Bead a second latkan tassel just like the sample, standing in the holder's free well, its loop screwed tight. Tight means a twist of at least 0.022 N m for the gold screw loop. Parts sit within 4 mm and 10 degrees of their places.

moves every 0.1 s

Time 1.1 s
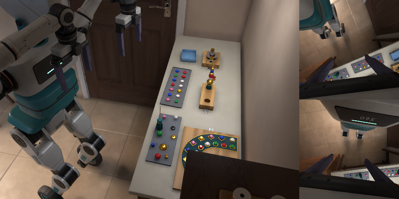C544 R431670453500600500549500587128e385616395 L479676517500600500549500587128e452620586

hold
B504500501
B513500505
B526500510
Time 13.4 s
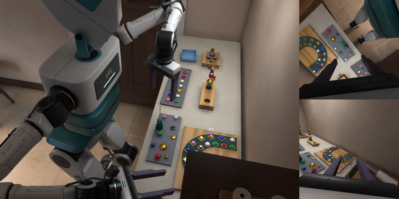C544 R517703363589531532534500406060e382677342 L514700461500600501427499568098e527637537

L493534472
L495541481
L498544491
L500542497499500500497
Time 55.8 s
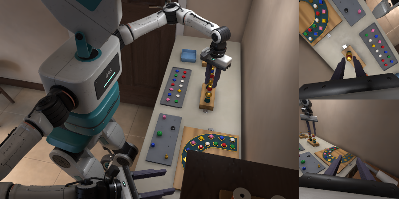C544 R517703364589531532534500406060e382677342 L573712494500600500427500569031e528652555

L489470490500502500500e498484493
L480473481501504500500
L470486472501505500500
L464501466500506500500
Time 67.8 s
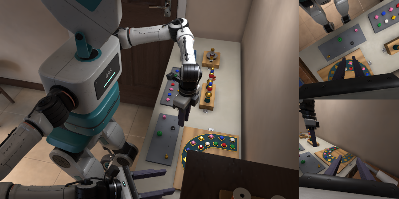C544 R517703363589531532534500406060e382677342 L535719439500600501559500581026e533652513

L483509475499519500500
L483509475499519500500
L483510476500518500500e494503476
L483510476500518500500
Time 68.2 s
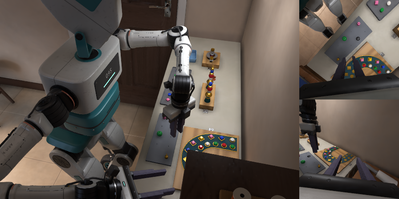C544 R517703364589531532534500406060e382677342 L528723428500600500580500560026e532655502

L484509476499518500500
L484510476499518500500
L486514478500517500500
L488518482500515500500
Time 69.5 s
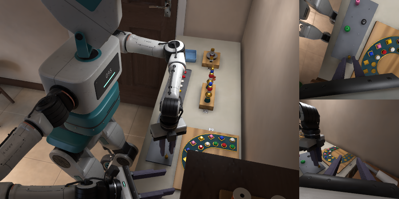C544 R517703363589531532534500406060e382677342 L519736414500600500596500529026e527663488

L501520500e500508498
L500520500e500506499
L500514500500500499500
L500507500
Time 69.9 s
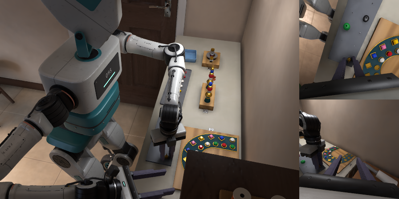C544 R517703363589531532534500406060e382676342 L519744414500600500596500529026e527666488

L500502500
L500500500
L500500500500500500484
hold
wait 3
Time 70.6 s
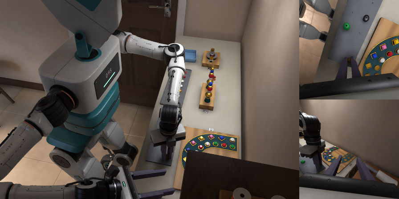C544 R517703363589531532534500406060e382676342 L519744414500600500596500529013e527666488

hold
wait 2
R504502512500499500500 L500489500
R509504525500497500500 L501476502
R514505537499496500500 L506466509500499500500
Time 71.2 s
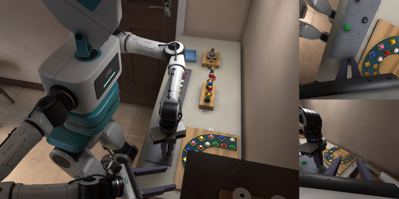C544 R519704369589531534536500407060e384675341 L519739414500600500596500529013e527664488

R516507543499495500500 L511463516500498500500
R514506540500495500500 L514472520500498501500
R511505531500496500500 L514485521501498501500
R509504527500497500500 L514490521501497500500e505491520
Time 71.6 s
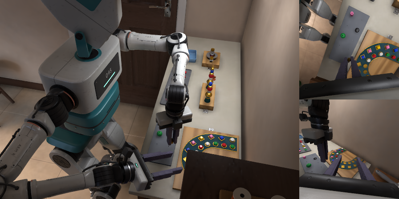C544 R524706384586531540542499409060e396671337 L524728421500600499595500531013e531658497

R508504526500497500500 L514491520
R508503525500497500500 L514491520500498500500
R509504524500497500500 L513492519500497500500
R509505524500498500500 L513493519
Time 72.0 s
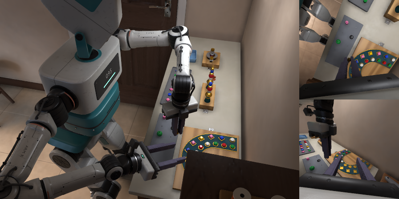C544 R529708397584531545547499412060e406671334 L530723431500600499594500535013e533656507

R508505525501498500500 L514492520501498500500
R512505533501496500500 L518489527501497500500
R516506544500495500500 L524485535500496500500e503492534
R518508549500494500500 L528483540500495501500
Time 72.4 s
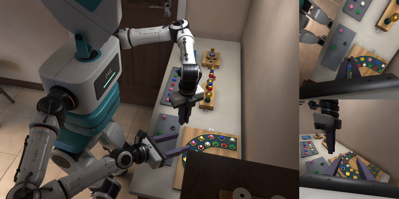C544 R533710409582531549551500414060e420679334 L537719441501600500592499539013e534654519

R518508550500494500500 L528483540500495501500
R517508550500494500500 L527484539501496500500
R517508550500494500500e544530518 L527483540501496500500
R517508550500494500500e542531523 L528483540501495500500
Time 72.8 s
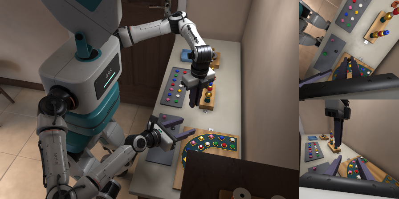C544 R542714435576531557560500420060e440691340 L551711461500600500589501546013e534652534

R517508550500494500500e541525525 L528484540500495500500
R517508549500494499500e541517527 L528486541500496499500
R517509550500494499500e539513529 L528487541501496499500
R517508549500494500500 L528490541501495500500
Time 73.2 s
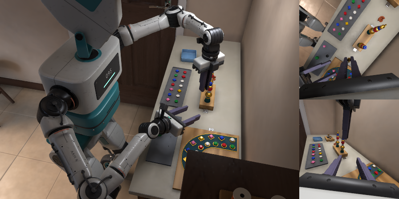C544 R549718457570531564567500426060e459700352 L563704479500600500586500552013e531651546

R516508547500494500500 L527495540501495500500
R512506538500496500500 L522498532e495500514
R508503526500497500500 L516499521500498500500
R504502512 L508499510
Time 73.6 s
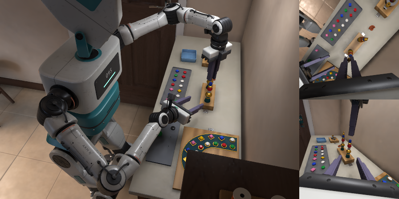C544 R555721475566531569572500431060e470702364 L573702494499600500583501556013e529652552

R502501503
hold
hold
R505504506500500500497 L500507500
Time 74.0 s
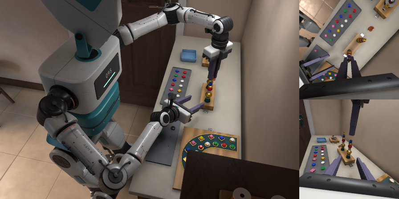C544 R555721475565531569573500431060e471703365 L573703495500600500583500556013e529652553

R512510513 L500513500
R520516521e516504523 L501512500
R524519525500500500497 L500508500
R525518526 L500506500
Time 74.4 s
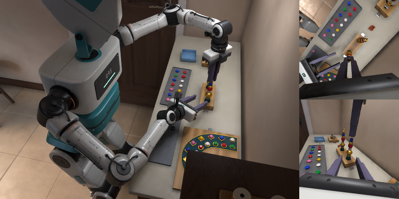C544 R563727484565531569573500432054e477704375 L573707495500600500583500556013e529654553

R522517524500500500497 L500505500
R517513518
R513508513500501500497e505506520
R510506510e504505517 L500501500
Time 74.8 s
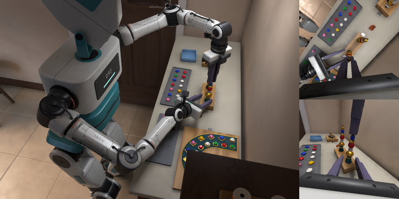C544 R570733492565531569573500432048e481706386 L573708495500600500583500556013e529655553

R509505510500500500497e505501514
R510504509e506498513
R509504508
R505502505
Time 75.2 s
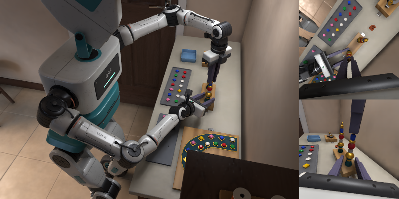C544 R575735497565531569573500432045e484706392 L573708495500600500583500556013e529655553

hold
hold
hold
R500501500500500500474
hold
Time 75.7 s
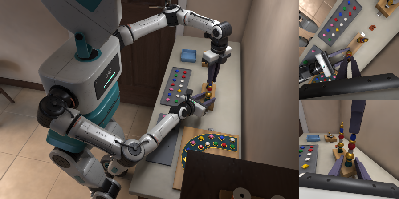C544 R575735497565531569573500431045e484706393 L573708495500600500583500556013e529655553

hold
hold
hold
hold
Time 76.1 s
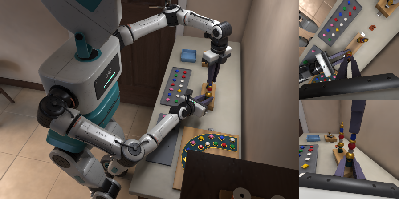C544 R575735497565531569573500432024e484706393 L573708495500600500583500556013e529655553

hold
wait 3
L500501500500522500500
L500501500500545500500e500500500
L500501500500553500500
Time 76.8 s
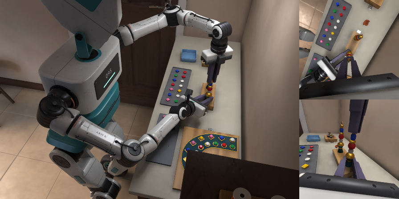C544 R575735497565531569573500432023e484706393 L573708495500600500596500526013e529655553

L500501500500554500500
L500501500500554500500
L500501500500554500500e499501502
L500501500500554500500
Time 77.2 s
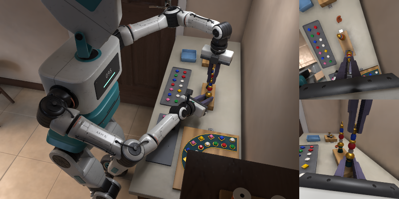C544 R575735497565531569573500431023e484706393 L573708495500600500585500447013e529656553

L501501500500554500500
L501501500500553500500e501502499
L501501500499553500500
L500501500499554500500
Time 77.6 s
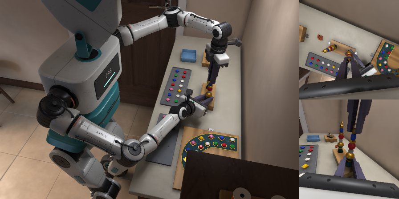C544 R575735497565531569573500431023e484706393 L573708495500600500519500402013e530657553

L500501500500554500500e500501500
L501501499500554500500
L501501499500550500510
R500500500499500500500 L500501499499531500508
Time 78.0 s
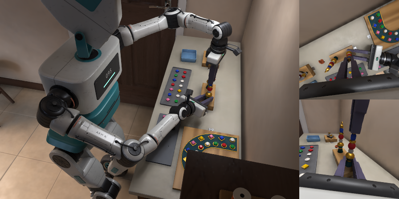C544 R575735497565531569573500431023e484706393 L573708495500600501442500418013e530658553

hold
hold
L501499500
hold
hold
